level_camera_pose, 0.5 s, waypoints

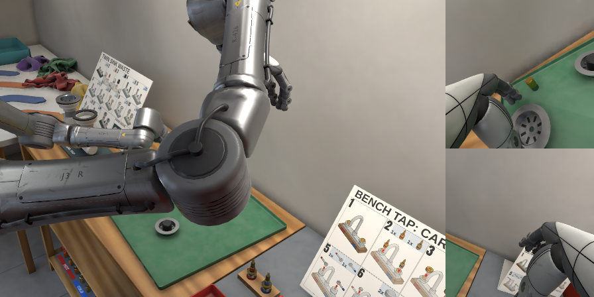R 80 353 769, 0 100 0, 89 0 47, 104, tips 9 -10 133, 25 112 135, 7 113 135, -11 113 131. L -121 793 1198, 1 100 1, -69 1 -73, 96, tips 9 5 134, 26 -107 136, 7 -107 135, -11 -44 71. Base. Camera 843, 3 51 86, 100 -5 0
R520588442500600500589500547104t500500500i500500500m500500500r500500500 L470698550501600501431501427096t500500500i500500500m500500500r500500500 B500500500

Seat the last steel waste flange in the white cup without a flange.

L470703549501600501431502427096i500501500
